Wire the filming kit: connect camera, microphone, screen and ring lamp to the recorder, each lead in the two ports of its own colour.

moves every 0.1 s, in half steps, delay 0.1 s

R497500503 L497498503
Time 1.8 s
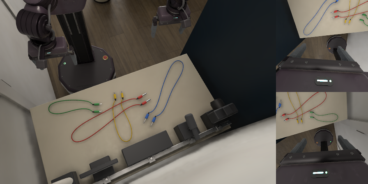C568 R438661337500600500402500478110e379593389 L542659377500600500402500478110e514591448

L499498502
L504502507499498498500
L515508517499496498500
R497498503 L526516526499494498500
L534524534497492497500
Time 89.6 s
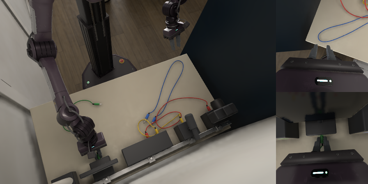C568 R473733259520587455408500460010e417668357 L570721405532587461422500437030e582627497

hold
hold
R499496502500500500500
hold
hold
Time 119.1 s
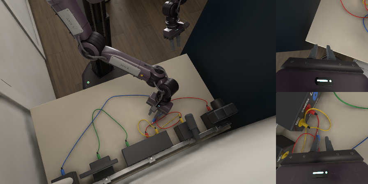C568 R536731309482594471415500552021e466664362 L570721405532587461422500437030e582627498

hold
hold
R494498500
hold
R496498499
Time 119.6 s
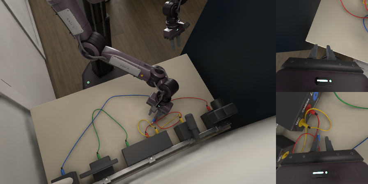C568 R536731309482594471415500552021e466664362 L570721405532587461422500437030e582627498

hold
hold
R494516500500502500500
R489532497
R488532495
R489526491
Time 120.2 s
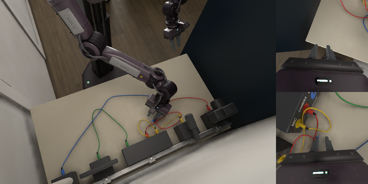C568 R535736308482594471415500553021e466664362 L571721405532587461422500437030e582627498

R487516483
R488508479
R494504479
R503504482
R511500487
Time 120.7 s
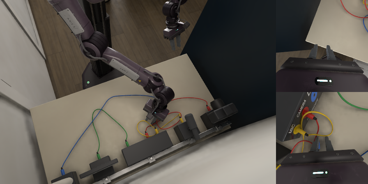C568 R533740303482594471415500553021e468663362 L570721405532587461422500437030e582627498

R514498490
R511502495
R506506498
R504506505
R503506510
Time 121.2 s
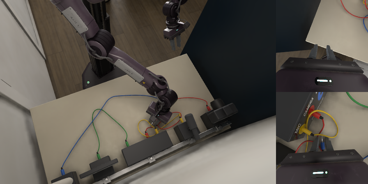C568 R537741301482594471415500553021e474658360 L571721405532587461422500437030e582627498

R504504515
R507500519
R505498519
R502500516
R501500510
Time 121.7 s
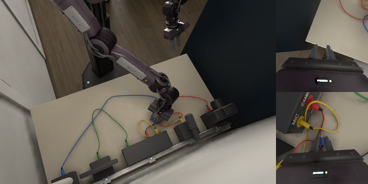C568 R539743306482594471415500553021e476657362 L571721405532587461422500437030e582627498

R500498506
R497498503
hold
R494498502500500500479
hold
hold
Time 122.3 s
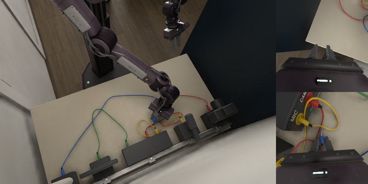C568 R540743306482594471415500553021e477657363 L571721405532587461422500437030e582627498

hold
hold
hold
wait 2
R488496518
R479490537
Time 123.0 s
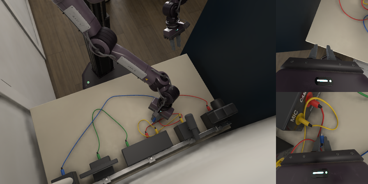C568 R540743306482594471415500553013e477657363 L571721405532587461422500437030e582627498

R470474550498498501500e439544511
R467454553500494500500
R466434534500486500500
R467422509500478500500
R463444487501470502500
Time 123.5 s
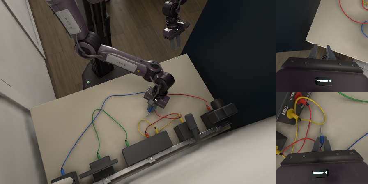C568 R532731318485594469411501546013e455669363 L570721405532587461422500437030e582627498

R459476474501466502500
R458494468500464500500
R457502466500464500500
R457504466500464500500
R460504468500464500500
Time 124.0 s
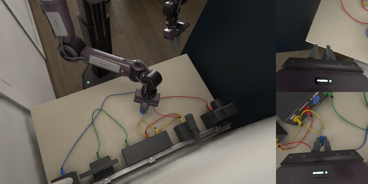C568 R522726312494594466402500517013e442672363 L571721405532587461422500437030e582627498

R460504468499464498500
R458504468499464498500
R460506468498466501500
R467508464498466501500
R483518455500466500500
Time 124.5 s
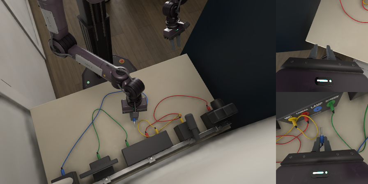C568 R512728302506594466402500483013e432675370 L570721405532587461422500437030e582627498

R501526452500470500500
R514520453500480500500
R516510460500490500500
R509502479
hold
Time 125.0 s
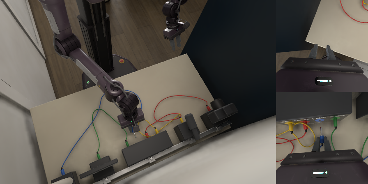C568 R512733290513594469408500460013e438674368 L571721405532587461422500437030e582627498

R496498501
hold
hold
hold
hold
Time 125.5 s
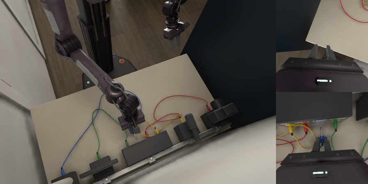C568 R512733289514594468408500460013e438674368 L570721405532587461422500437030e582627498

hold
R503498495500498500500
R507500490
R506500486
R504500486
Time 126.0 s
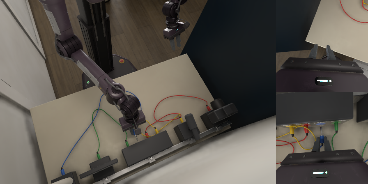C568 R514733287514594469409500459013e441673366 L570721405532587461422500437030e582627498

R504498486
R503498489
R502498491499498498500
hold
hold
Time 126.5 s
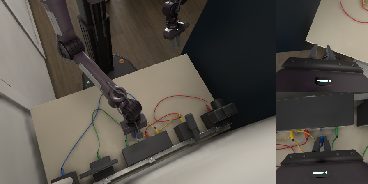C568 R515733284514594469409500459013e442672364 L570721405532587461422500437030e582627498

R499498502
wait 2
R503498495
R504498486
R507496481
R509496479
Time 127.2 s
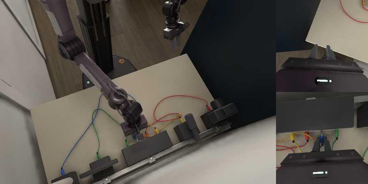C568 R516733282514594469409500459013e444671362 L570721405532587461422500437030e582627498

R509496479
R510494476
R511494474
R511492474
hold
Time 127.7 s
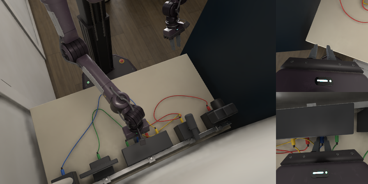C568 R517733279513595470409499459013e448669359 L570721405532586461422500437030e582627498

R509492479
hold
hold
R506492486
R504494491
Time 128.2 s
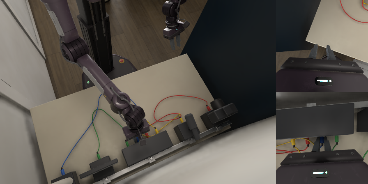C568 R517733279512595471409499459012e448669359 L570721405532586461422500437030e582627497

R501496498
R501496502
R499496502
hold
R501496502
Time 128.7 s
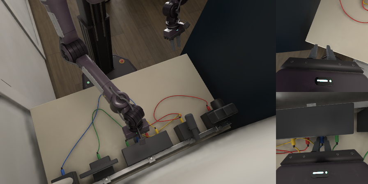C568 R517733279514594469409500459012e447670360 L571721404532587461422500437030e582627497

hold
R501496502498500499518
hold
hold
hold
hold
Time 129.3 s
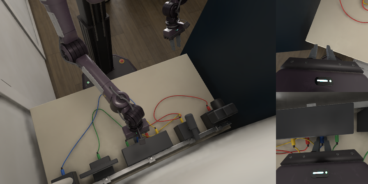C568 R517733279513594469409500459012e446670360 L570721405532587461422500437030e582627498

hold
R495498504
R491490513
R484478525
R476464542
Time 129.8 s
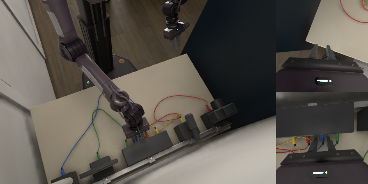C568 R517732280514594468409500459030e445671362 L571721405532587461422500437030e582627498

R473452553500500500540
R470448562502500499540
R467446567502500499540
R469448567500500500540
R473452559500500500540
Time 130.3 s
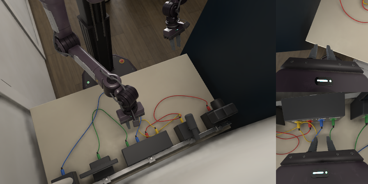C568 R510719296515594469409501459033e435676374 L570721405532587461422500437030e582627498

R478464546501500502528
R484476532
R490488515
R495496505
hold
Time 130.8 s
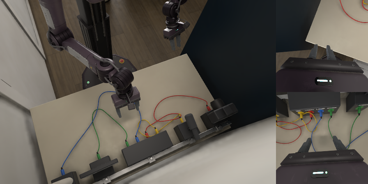C568 R505711307514594468409500459075e428677380 L570721405532587461422500437030e582627498

hold
hold
hold
hold
hold
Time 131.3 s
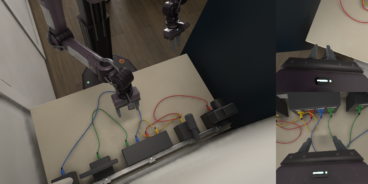C568 R505711307514594469409500459075e428677380 L570721405532587461422500437030e582627498

hold
hold
hold
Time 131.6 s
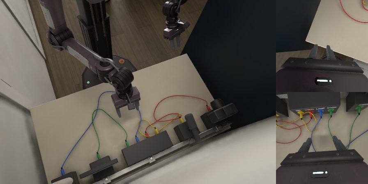C568 R505711307514594469409500459075e428677380 L570721405532587461422500437030e582627498

R498500501
hold
hold
R498498501
done
